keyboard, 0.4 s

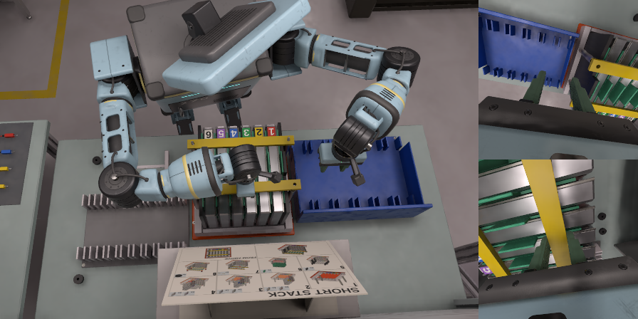R 25 1084 340, 1 100 0, 6 0 -100, 30. L 270 997 371, 0 100 0, -100 0 -5, 44. Base. Camera 2119, 1 93 37, 100 -1 0

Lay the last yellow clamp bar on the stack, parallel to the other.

R> x28
